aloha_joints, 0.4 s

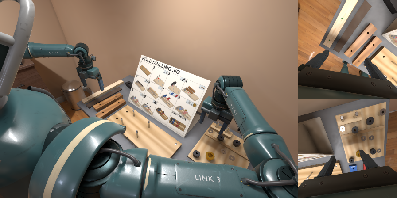R joints 81 78 -81 96 -92 91 -141, 424 -453 134, -1 0 -100, -35 -93 0, 74. L joints 100 42 -103 99 -84 83 -124, 473 190 143, -1 1 -100, 0 -100 -1, 110. Torso joints 413. Base. Camera -16 -359 618, 69 29 -66, 37 -93 -2
[1.747, 0.740, -1.794, 1.734, -1.458, 1.455, -2.169, 1.00, 1.418, 1.357, -1.408, 1.678, -1.597, 1.593, -2.461, 0.67, 0.413, 0.000, 0.000, 0.000]

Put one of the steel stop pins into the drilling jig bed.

[1.747, 0.741, -1.794, 1.734, -1.458, 1.455, -2.169, 1.00, 1.426, 1.115, -1.467, 1.233, -1.618, 1.526, -2.664, 0.23, 0.413, 0.000, 0.000, 0.000]
